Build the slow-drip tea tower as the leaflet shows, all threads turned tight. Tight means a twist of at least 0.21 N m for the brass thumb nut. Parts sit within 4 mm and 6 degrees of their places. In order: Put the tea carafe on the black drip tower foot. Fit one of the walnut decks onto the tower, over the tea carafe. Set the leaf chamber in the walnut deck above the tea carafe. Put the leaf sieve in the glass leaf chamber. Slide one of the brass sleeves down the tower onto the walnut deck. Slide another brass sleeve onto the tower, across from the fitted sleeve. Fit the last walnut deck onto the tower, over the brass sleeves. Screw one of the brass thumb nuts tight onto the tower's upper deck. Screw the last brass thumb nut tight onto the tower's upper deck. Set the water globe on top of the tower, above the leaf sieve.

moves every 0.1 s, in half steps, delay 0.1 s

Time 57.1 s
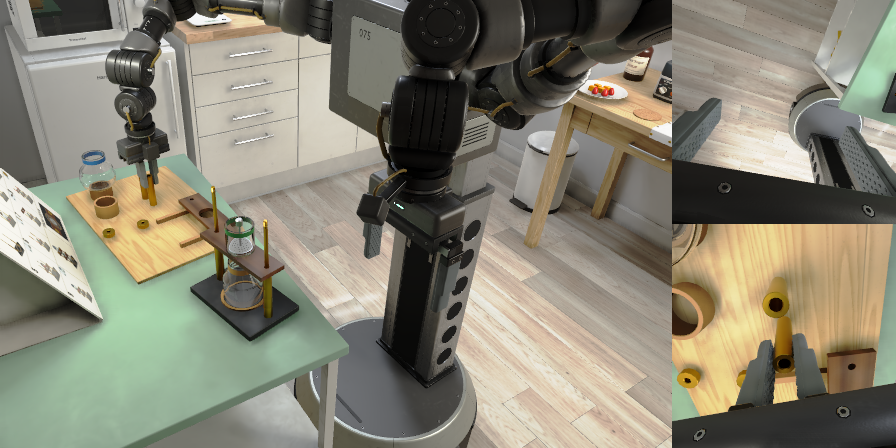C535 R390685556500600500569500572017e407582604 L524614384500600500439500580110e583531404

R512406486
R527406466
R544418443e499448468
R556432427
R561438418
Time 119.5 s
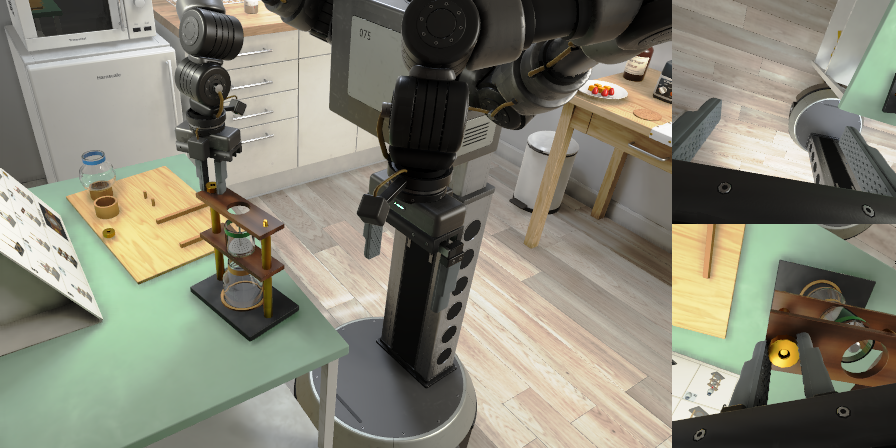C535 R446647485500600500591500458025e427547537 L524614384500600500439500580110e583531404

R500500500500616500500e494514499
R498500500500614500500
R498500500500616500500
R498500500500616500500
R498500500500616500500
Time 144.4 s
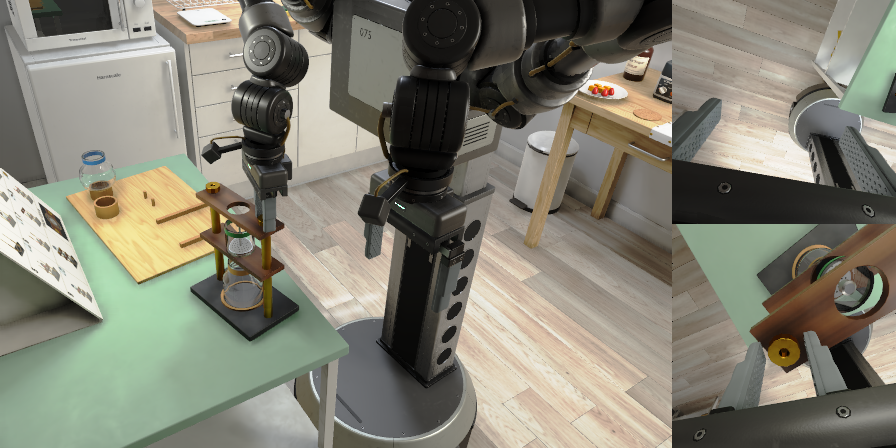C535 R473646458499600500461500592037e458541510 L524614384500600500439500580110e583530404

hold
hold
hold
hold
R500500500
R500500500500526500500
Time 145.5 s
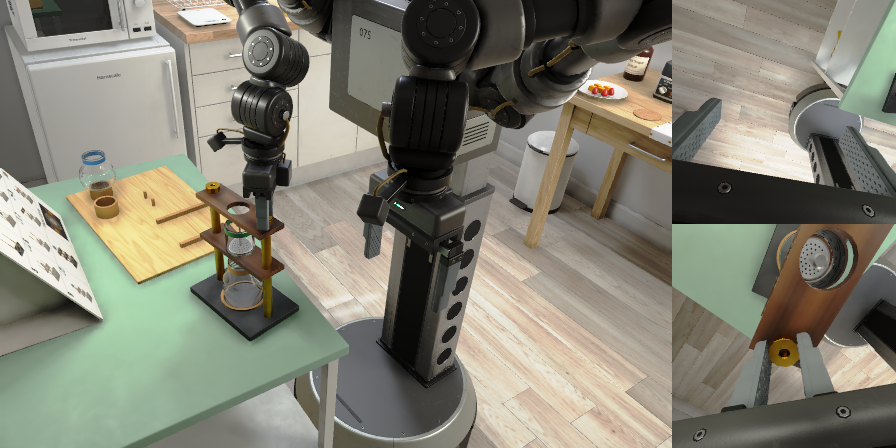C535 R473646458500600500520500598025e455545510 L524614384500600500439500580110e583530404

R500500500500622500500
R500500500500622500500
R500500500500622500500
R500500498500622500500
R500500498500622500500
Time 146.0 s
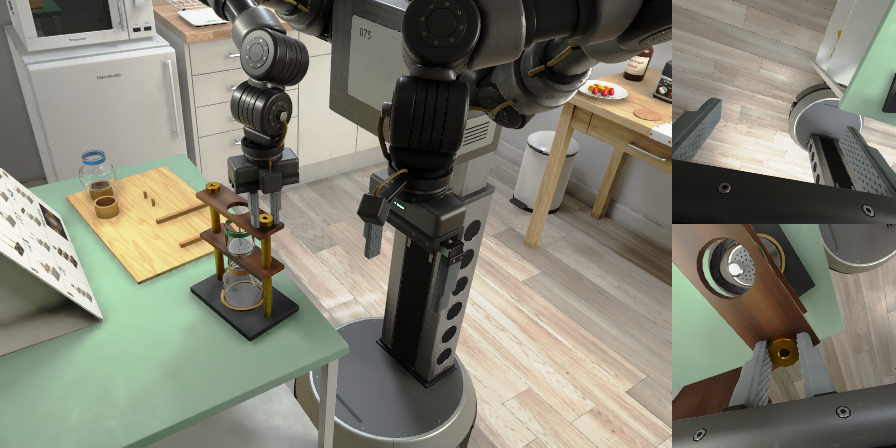C535 R474646458500600500598500521025e448554510 L524614384500600500439500580110e583530404

R500500498500620500500
R500500498500622500500e496508501
R500500498500620500500e502494502
R500500498500622500500e502494502
R500500498500622500500e500498500
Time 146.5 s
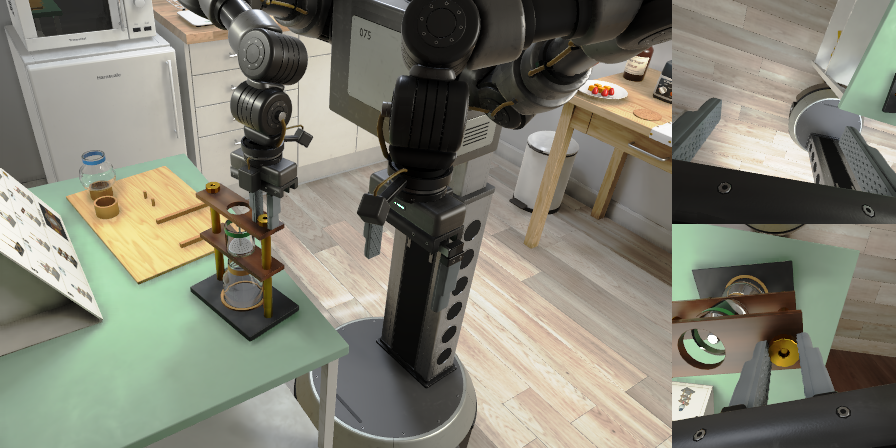C535 R474646458501600500575500433025e446557510 L524614384500600500439500580110e583530404

R500500498500622500500e500500500
R498500500500622502500e500500500
R498500500500620502500e502500500
R498500500500622500500e502498500
R498500500500622500500e504498497
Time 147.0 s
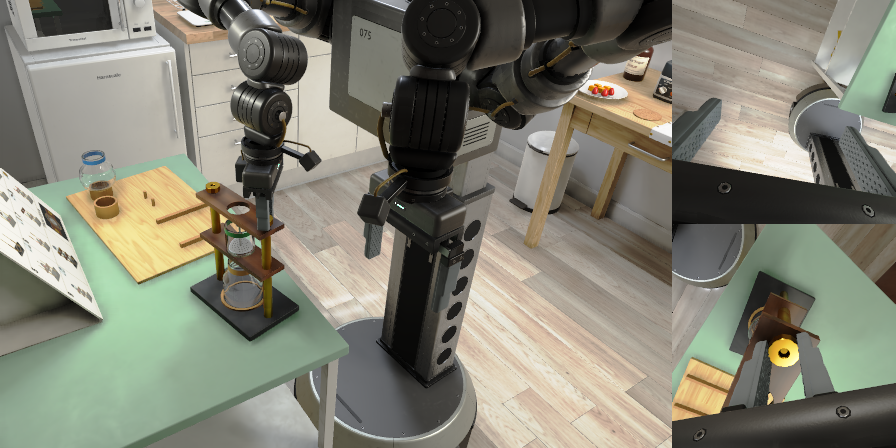C535 R474646458501600499480500402025e446557510 L524614384500600500439500579110e583530404

R498500500500622502500e504498497
R498500500500622500500e504498497
R498500500500622500500e504500497
R498500500502622500500e503504495
R500500500502622500500
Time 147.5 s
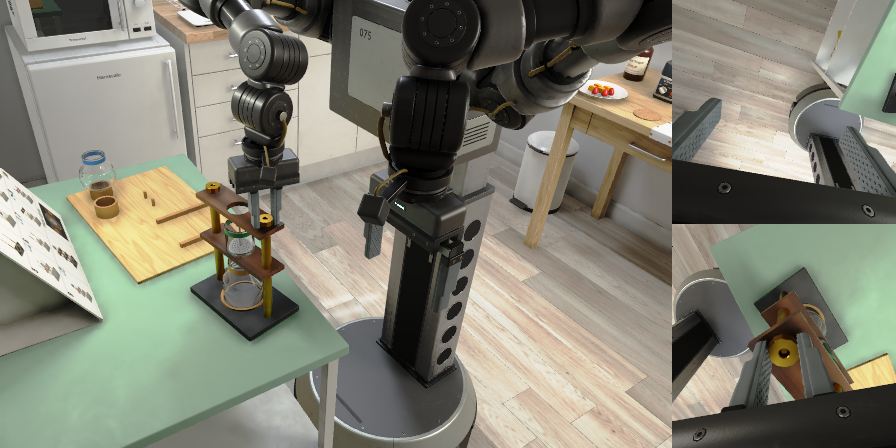C535 R474646458500600499405500469025e446557510 L524614384500600500439500580110e583531404

R500500500500596500500e497514496
R500500500500552500500
hold
hold
R500500500500500500500
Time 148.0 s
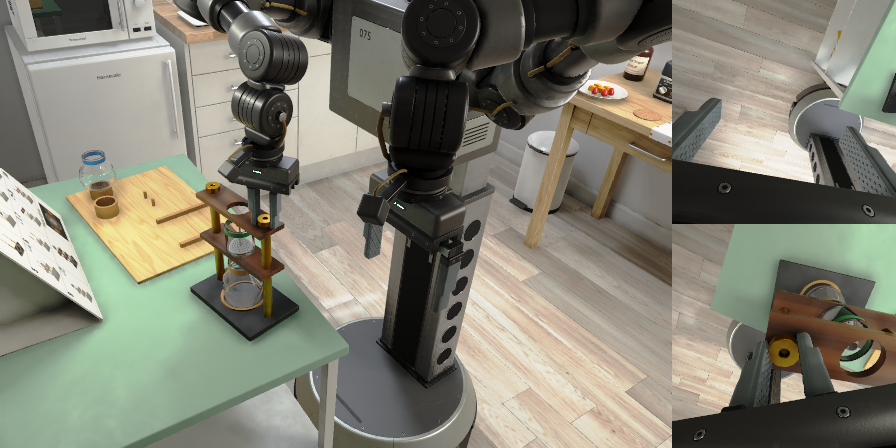C535 R473646458500600500405500533025e446559510 L524614384500600500439500580110e583531404

R500500500500500500512
hold
hold
hold
R500500502500492500500
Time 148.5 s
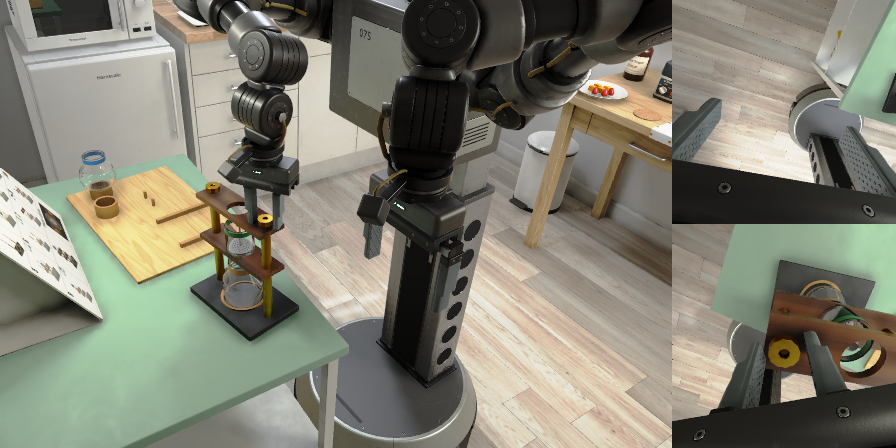C535 R473646458500600500405500533037e446559510 L524614384500600500439500580110e583531404

R500500502500456500500
R500500500500416500500
R500500500500392500500e512472502
R500500500500386500500
R500498502500386500500
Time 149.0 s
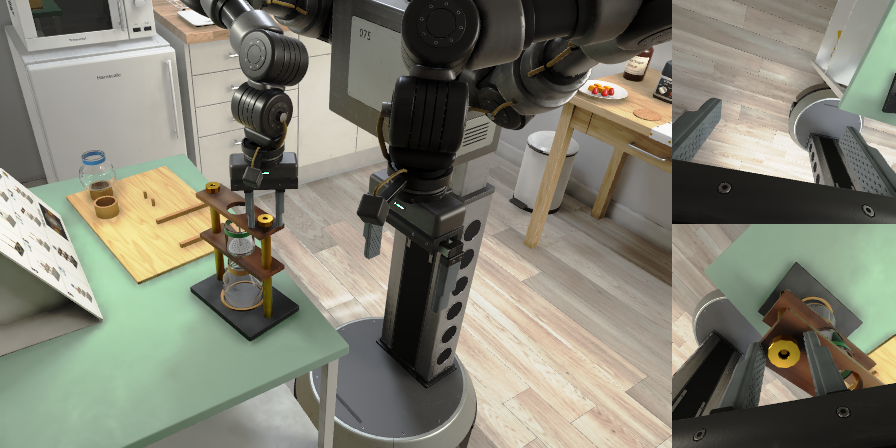C535 R473646458500600500403500476037e447556510 L524614384500600500439500580110e583531404

R500500502500386500500
R498500500500386500500e516472502
R498500500500384500500
R500498500500386500500
R502498502500386500500e522474501
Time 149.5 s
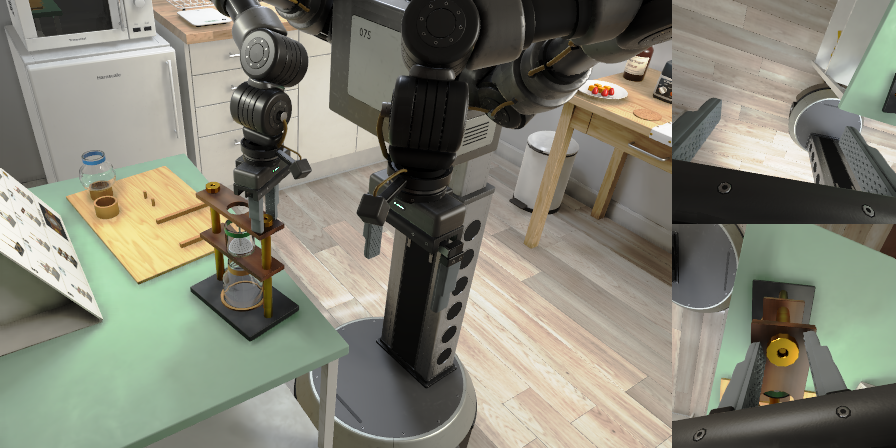C535 R473646458500600500467500406037e451550510 L524614384500600500439500580110e583530404

R500500500500386500500
R500500500500386500500
R500500500500386500500e510488501
R500500502500384498500e500498500
R498500502500386498500e498500500
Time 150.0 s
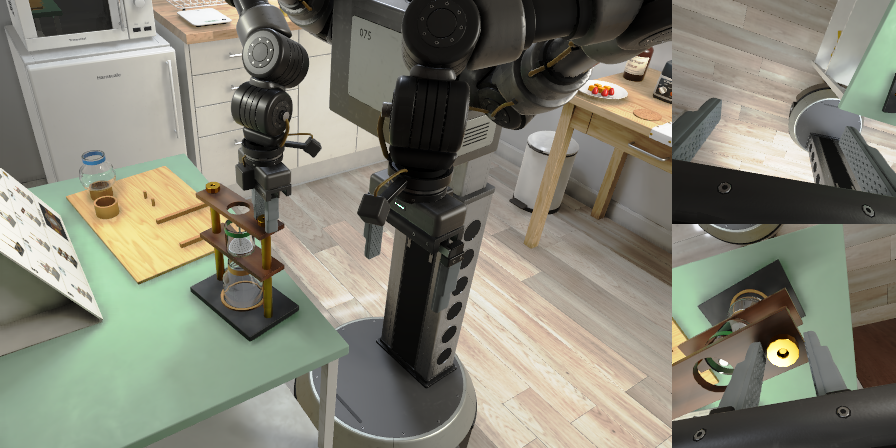C535 R474646458500600500568500427037e455545510 L524614384500600500439500580110e583530404

R498500500500386500500e498502500
R500498500500386500500
R502498500500386500500e500500500
R500498500500386500500e496502501
R500500500500386500500e498502500
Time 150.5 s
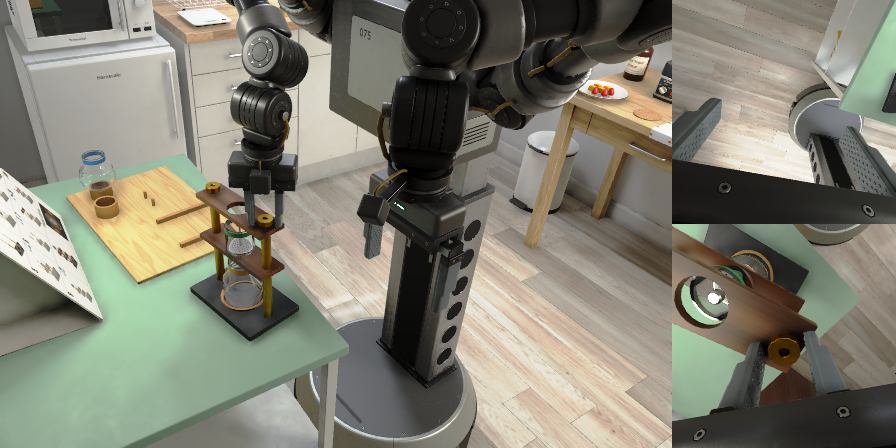C535 R474646458500600501600500506037e456544510 L524614384500600500439500580110e583530404

R498502500500386500500e498502500
R500500502500384500500e500500500
R500500502500384498500e498500500
R500500502500392500500e500500500
R500500500500430500500
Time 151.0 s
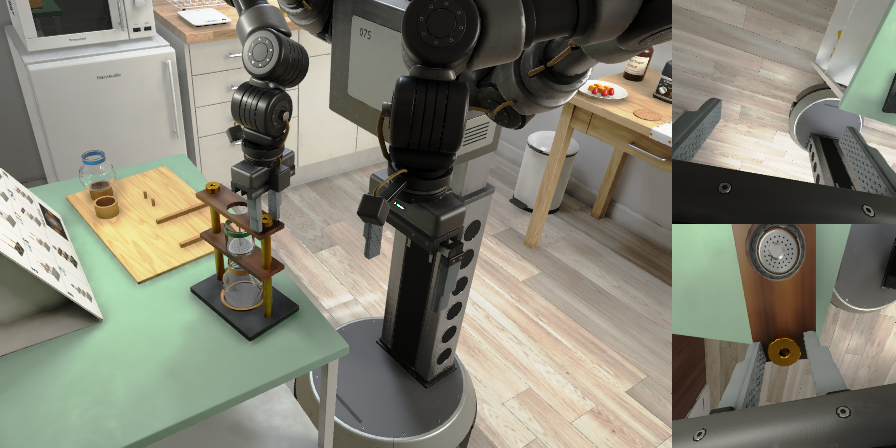C535 R474646458500600500550500587037e455545510 L524614384500600500439500580110e583530404

hold
hold
R498500500500500500463
hold
hold
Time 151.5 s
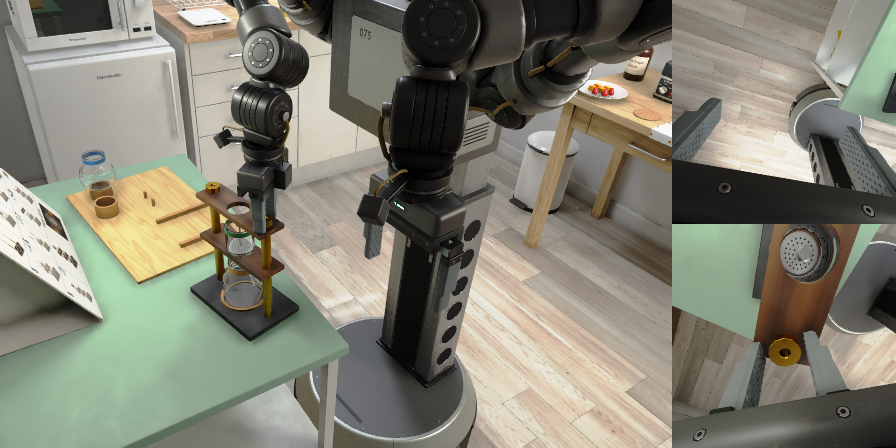C535 R473646458500600500530500595029e456545510 L524614384500600500439500580110e583530404

hold
hold
hold
R500500500500508500500
R500500500500546500500
R500500500500586500500
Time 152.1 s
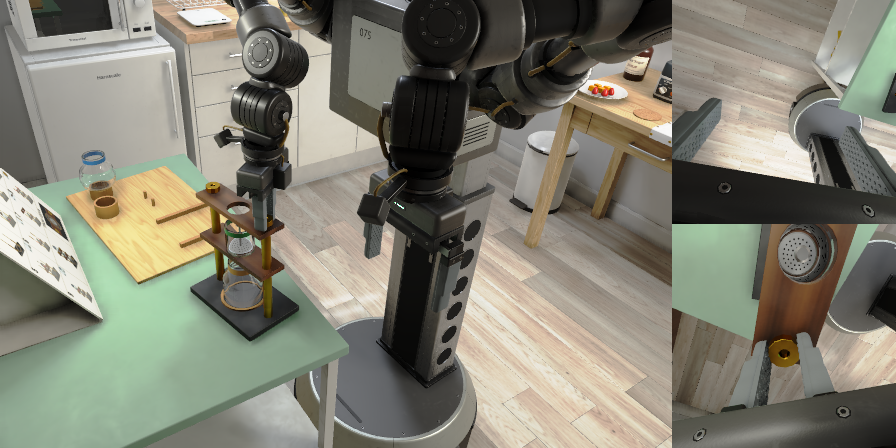C535 R473646458500600500535500594025e455545510 L524614384500600500439500580110e583530404

R500500500500612500500
R500500500500616500500
R500500500500618500500
R500500498500618500500
R500500498500616500500
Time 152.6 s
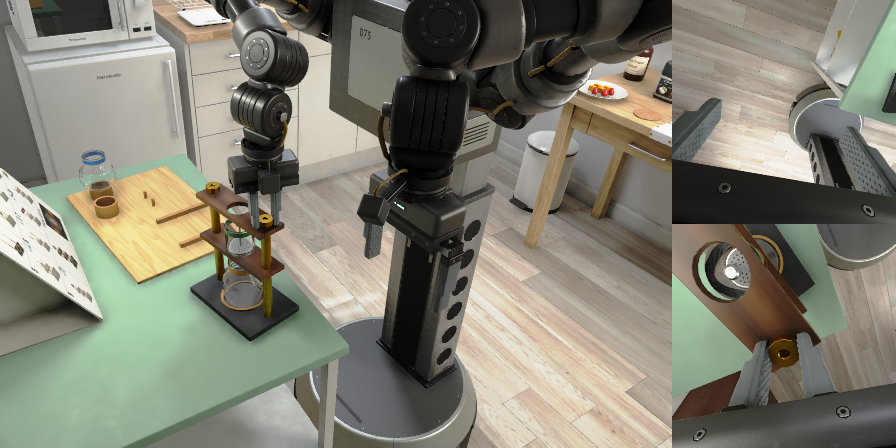C535 R474646458500600500599500517025e449552510 L524614384500600500439500580110e583530404

R500500498500618500500
R500500498500618500500
R500500498500618500500e492516499
R500500498500618500500e500502500
R500500498500616502500e502498500
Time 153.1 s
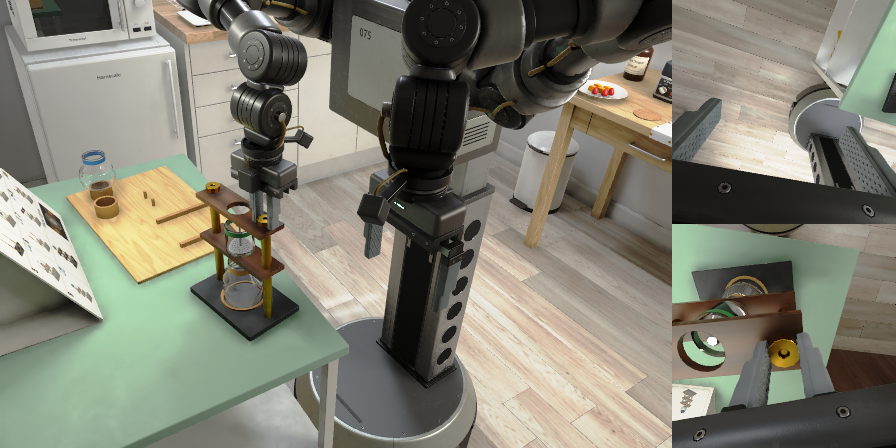C535 R474646458501600500567500425025e446557510 L524614384500600500439500580110e583530404

R498500498500618502500e502498500
R498500498500618500500e500500500
R498500498500618502500e504496499
R498500500500618502500e502500498
R498500500500616500500e502496500
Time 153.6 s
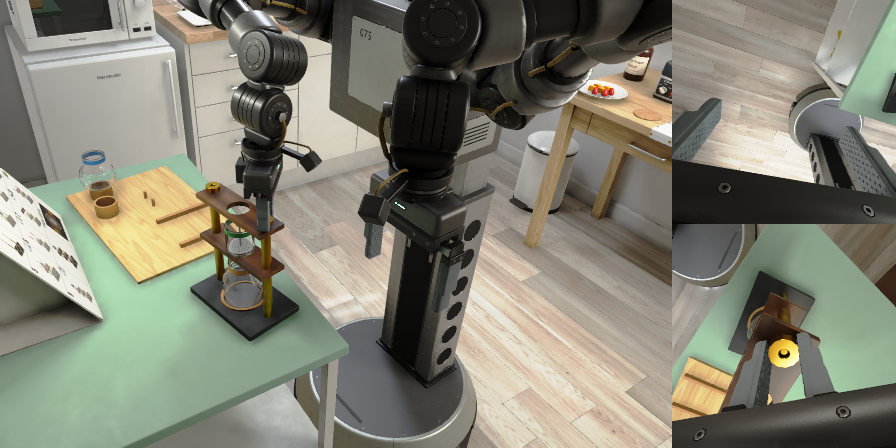C535 R474646458500600499482500402025e446558510 L524614384500600500439500580110e583531404

R498500500500616500500e504498497
R498500500500618500500e506496497
R498500500500618500500e502502498
R498500500500616500500e504498497
R498500500502618500500
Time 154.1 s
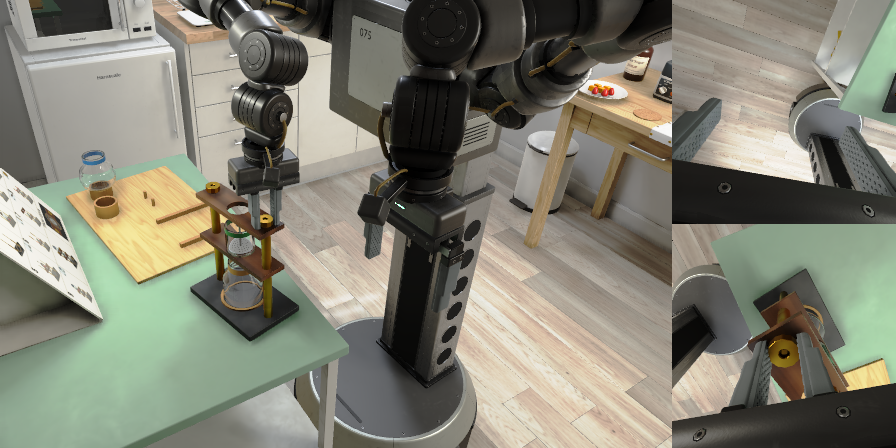C535 R474646458500600499407500463025e446557510 L524614384500600500439500580110e583530404

R500500500502616500500e498510498
R500500500500610500500e500502500
R500500500500572500500
R500500500500532500500
hold
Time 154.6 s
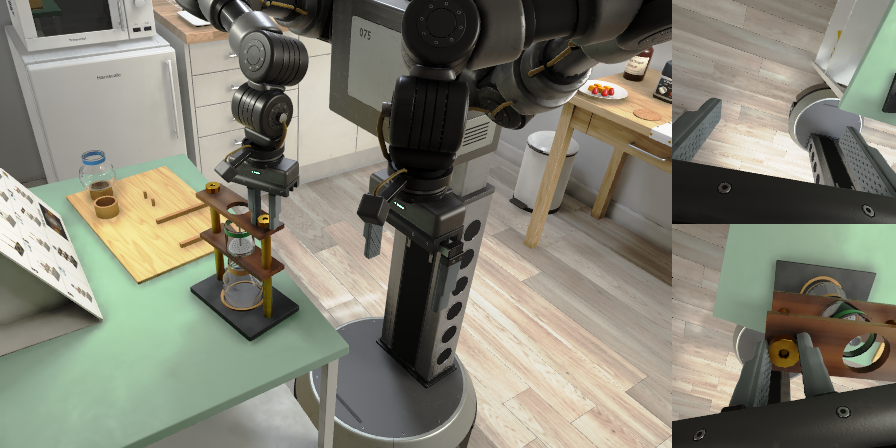C535 R473646458500600500409500542025e446558510 L524614384500600500439500580110e583530404

hold
R500500500500498500512
hold
hold
hold
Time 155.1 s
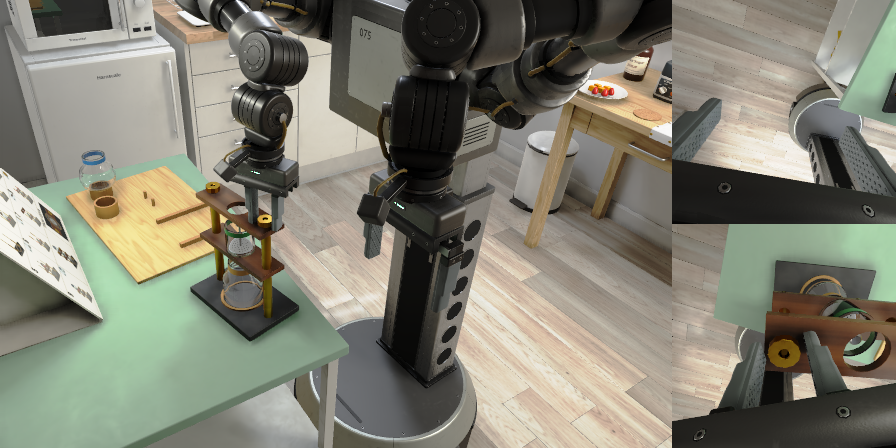C535 R473647458500600500410500543037e446558509 L524614384500600500439500580110e583530404

R500498502500494500500
R500498502500456500500
R500500502500416500500e510476503
R500500500500392500500
R500498500500388500500
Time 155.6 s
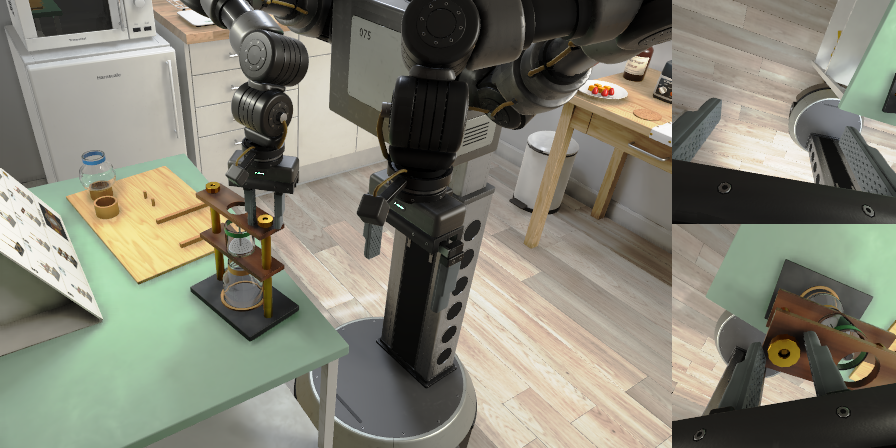C535 R473647458500600500400500507037e447556510 L524614384500600500439500580110e583530404

R500500500500386500500
R500500500500384500500e516472502
R500500502500386500500
R500498500500386500500
R500500500500386500500e520474501
